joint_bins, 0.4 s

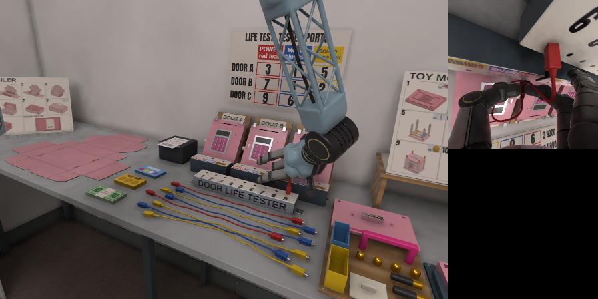R joints -29 66 -13 87 -77 -49 -49, 789 455 74, 17 75 -64, -97 24 3, 5, tips 0 -16 157, 30 95 176, 0 12 160, -30 95 176. Torso joints 590. Base. Camera 375 -188 402, 27 90 -34, 96 -27 5

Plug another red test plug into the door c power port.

128 129 128 126 125 127 130 0 128 128 128 128 128 128 128 128 128 128 128 128 128 128 128 128
